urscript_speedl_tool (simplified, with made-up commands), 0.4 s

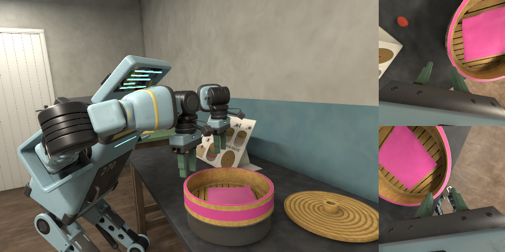R -18 263 664, 0 100 0, -52 0 -86, 45. L 109 262 877, 0 100 0, -52 0 -85, 45. Base. Camera 1267, -1 18 98, 100 6 0

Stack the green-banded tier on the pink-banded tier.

right: speedl(in_tool([-0.222, -0.030, -0.032, 0.00, -0.01, 0.67]), a=5)
right: rq_move(151)
left: speedl(in_tool([-0.035, -0.032, -0.031, 0.00, 0.00, 0.69]), a=5)
left: rq_move(150)
set_base([0.000, 0.000, 0.000])
